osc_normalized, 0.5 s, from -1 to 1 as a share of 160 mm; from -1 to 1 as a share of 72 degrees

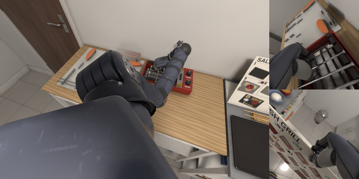R 417 -375 384, -16 14 -98, 73 -65 -21, 0, tips 15 39 125, 22 54 125, 5 50 126, -12 46 121, -27 50 109. L 399 561 86, 0 -1 -100, 85 -53 0, 4, tips 15 -33 125, 15 -61 126, 6 -43 74, -9 -39 65, -22 -39 59. Base. Head 73 56. Camera 72 68 696, 17 53 -83, 95 -30 0

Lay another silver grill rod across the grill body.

[0.000, 0.000, 0.000, 0.000, 0.000, 0.000, 1.00, 0.000, 0.000, 0.000, 0.000, 0.000, 0.000, 0.000, 0.000, 0.000, 0.000, 0.000, 0.000, 0.000, 0.000, 0.000, -0.389, 0.154, 0.092, 0.001, -0.001, -0.142, 0.92, 0.000, 0.000, 0.000, 0.000, 0.000, 0.000, 0.000, 0.000, 0.000, -0.006, -0.006, 0.004, 0.000, 0.000, 0.000, 0.000, 0.000, 0.000, 0.000, 0.000]
